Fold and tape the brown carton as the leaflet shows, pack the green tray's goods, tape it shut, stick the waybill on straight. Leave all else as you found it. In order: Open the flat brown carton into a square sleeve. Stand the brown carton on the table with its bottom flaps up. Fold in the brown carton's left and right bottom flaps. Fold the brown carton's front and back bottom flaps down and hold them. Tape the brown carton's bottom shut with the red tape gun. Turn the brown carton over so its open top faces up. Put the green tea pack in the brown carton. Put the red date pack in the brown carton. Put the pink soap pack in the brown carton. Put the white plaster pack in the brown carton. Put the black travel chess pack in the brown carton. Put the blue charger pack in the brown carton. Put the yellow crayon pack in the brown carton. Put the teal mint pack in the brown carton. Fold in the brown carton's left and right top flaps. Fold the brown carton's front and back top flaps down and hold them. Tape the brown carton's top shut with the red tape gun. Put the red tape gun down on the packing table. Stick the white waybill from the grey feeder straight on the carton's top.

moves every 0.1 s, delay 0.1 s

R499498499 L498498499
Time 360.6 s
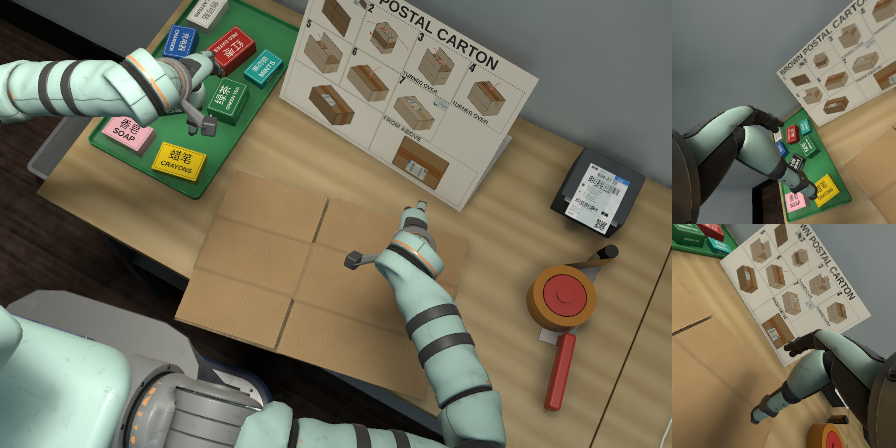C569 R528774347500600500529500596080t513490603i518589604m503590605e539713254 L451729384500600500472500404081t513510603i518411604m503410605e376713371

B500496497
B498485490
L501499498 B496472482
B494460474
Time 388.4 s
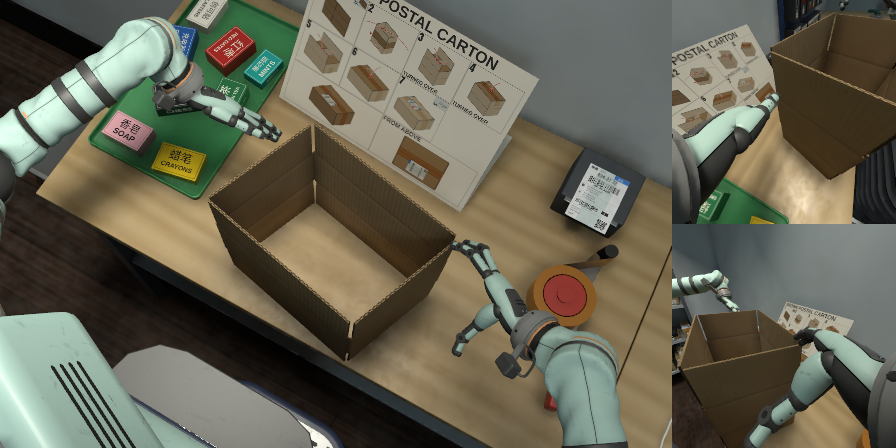C569 R538736314430571510499485599080t513469589i518610590m503611591e570715214 L456755375500581442406480471023t547413563i522383586m503372586e378723347

R496493502513489493500 L493495497508510494500
R496495502512489493500 L493495497508510494500
R496496503512490492500 L493496497509509494500
R496496503513490492500 L493496497509509494500
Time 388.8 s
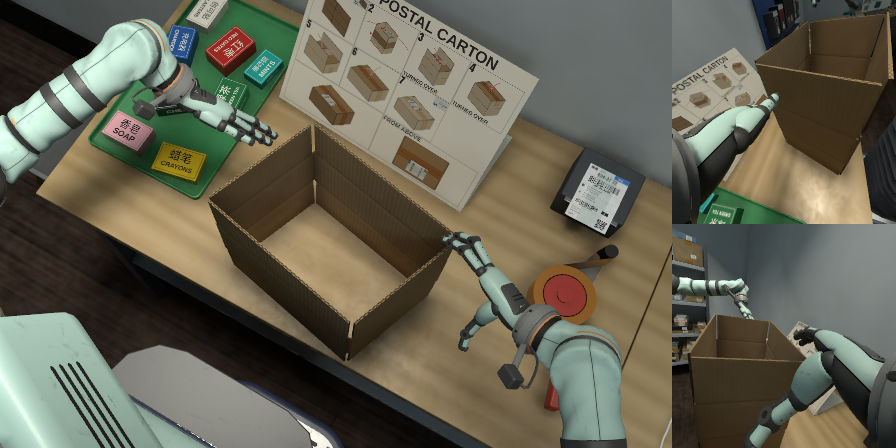C569 R537734315436576513480467592080t513469589i518610590m503611591e568720217 L453754374500589453402491483023t547413563i522383586m503372586e375724345

R496496502513490492500 L493496497508510494500
R496497502513490492500 L494495497508510494500
R496497503513490492500 L494495497509510494500e497506493
R496497503513489492500 L493496497509510494500
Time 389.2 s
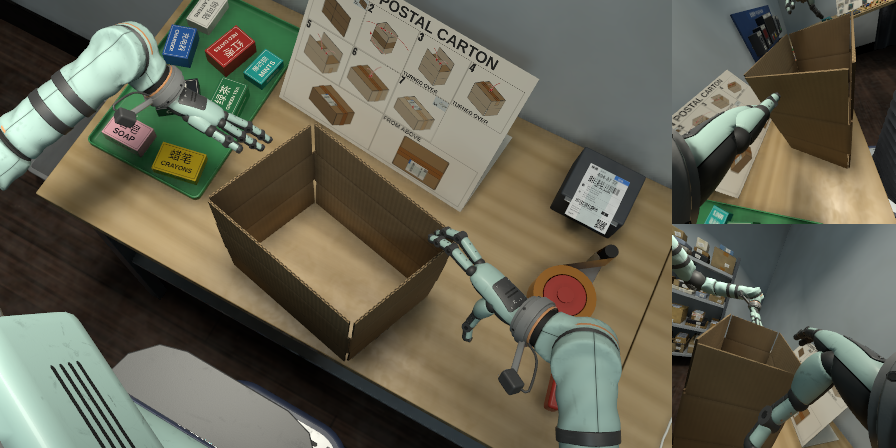C569 R536733317443580520462453580080t513469589i518610590m503611591e566725220 L450752374503594466400502498023t547413563i522383586m503372586e373726343

R496497503513489492500 L493496497508509494500
R494497504512491492500 L493496497508509494500
R492498506511492493500 L492496497509510494500
R487500510509493494500 L492496497509510494500
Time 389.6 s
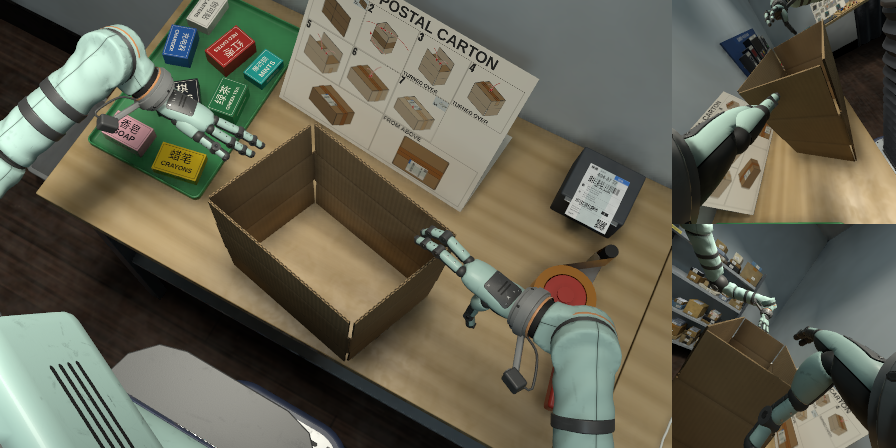C569 R534732319449582527445445562080t513469589i518610590m503611591e564728225 L448751373507597478401510513023t547413563i522383586m503372586e370728340

R482501515506494496500 L493496497509510494500
R476503520503496498500 L493496497509509494500
R471505525502499499500 L493496497508509494500
R476503519 L495497498506507496500
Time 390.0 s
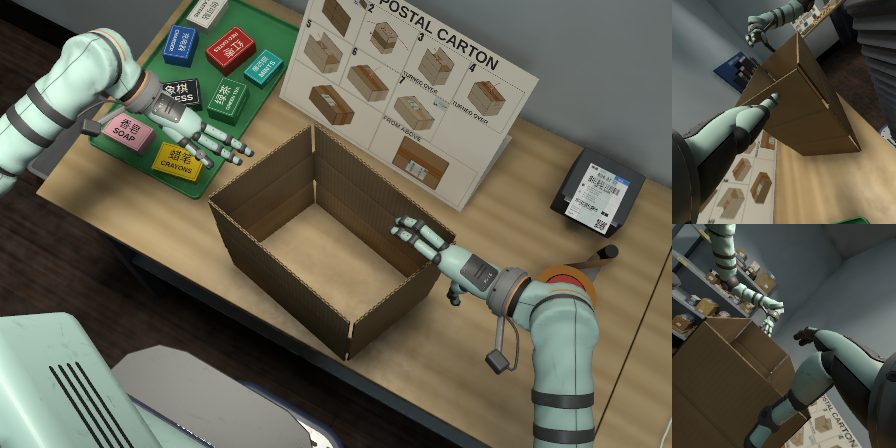C569 R525734327451582530438443553080t513469589i518610590m503611591e560732235 L445750373514599491406516529023t547413563i522383586m503372586e368730337

R489500508
hold
L500498498
hold
